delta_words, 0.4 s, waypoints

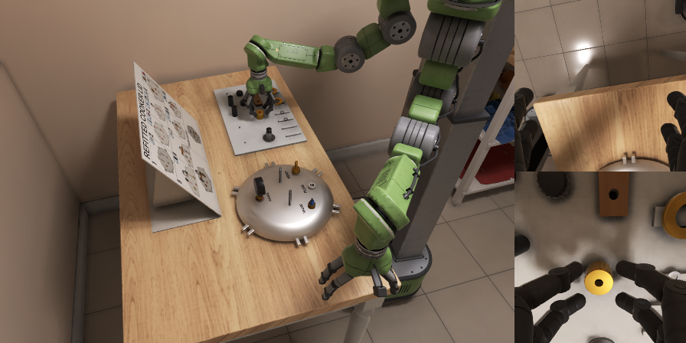R -18 913 1217, 0 100 0, 97 0 26, 31, tips 18 -24 146, 18 23 147, -18 23 147, -18 -24 147. L 196 793 419, 0 100 1, -100 0 -7, 126, tips 18 74 147, 18 -74 147, -18 -74 147, -18 74 147. Base. Camera 1730, -2 72 70, 100 3 0

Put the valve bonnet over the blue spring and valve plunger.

R left 1 down 16 close 20t500511497i500483495m500484495r500516495 L left 1 up 2 tipaway 0 B500500500
